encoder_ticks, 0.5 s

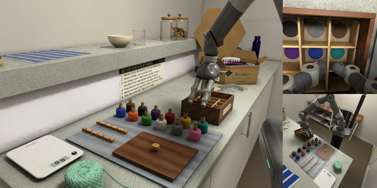R joints 65 32 6 100 -15 62 -152, 343 -451 91, 3 11 -99, 27 96 11, 8, tips 0 -17 176, 30 105 172, 0 14 178, -30 105 172. Torso joints 804. Base. Camera 285 567 442, 33 -89 -31, -94 -35 -1
2787,2407,2117,3191,1880,2750,320,8,0,-17,176,30,105,172,0,14,178,-30,105,172,804,0,0,2048

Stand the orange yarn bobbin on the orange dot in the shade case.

2783,2388,2118,3178,1869,2788,314,73,0,-52,176,30,125,157,0,50,178,-30,123,158,804,0,0,2048
